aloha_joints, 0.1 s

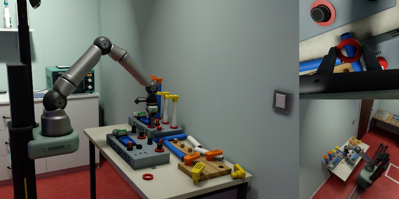R joints -14 40 -21 99 19 44 -1, 578 -19 120, 0 0 -100, 27 96 0, 49. Torso joints 517. Base. Camera -244 -1531 662, 46 86 -22, 88 -47 2
[-0.236, 0.700, -0.367, 1.728, 0.334, 0.771, -0.020, 0.44, 0.517, 0.000, 0.000, 0.000]

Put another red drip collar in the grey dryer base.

[-0.329, 0.610, -0.377, 1.851, 0.317, 0.738, 0.049, 0.42, 0.517, 0.000, 0.000, 0.000]
